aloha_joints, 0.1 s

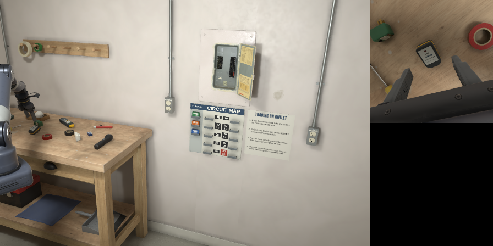R joints -59 58 52 -10 56 58, 423 548 125, 25 15 -96, 12 -99 -12, 72. Torso joints 588. Base. Camera -326 -1514 806, 69 64 -34, 69 -73 2
[-1.033, 1.010, 0.907, -0.173, 0.969, 1.008, 0.65, 0.588, 0.000, 0.000, 0.000]

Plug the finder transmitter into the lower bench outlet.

[-1.075, 1.114, 0.780, -0.274, 1.016, 0.944, 0.65, 0.588, 0.000, 0.000, 0.000]
